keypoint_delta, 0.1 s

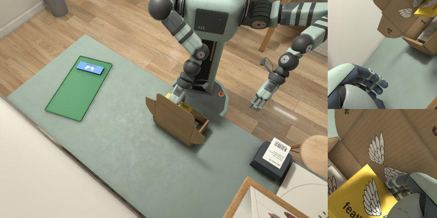R 34 923 513, -6 100 -8, -61 -10 -79, 81, tips 12 -11 103, 18 90 104, 3 89 105, -11 89 102. L 365 862 500, -11 99 -11, 62 16 77, 44, tips 13 -11 105, 18 -68 105, 3 -68 105, -10 -68 102. Base. Camera 1878, -2 88 48, 100 3 0

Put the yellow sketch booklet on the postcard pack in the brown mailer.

R527502483493500491503499504t500513503i500494502m500497500r500496500 L500500500503501503497500496t500500500i500500500m500500500r500500500 B500500500
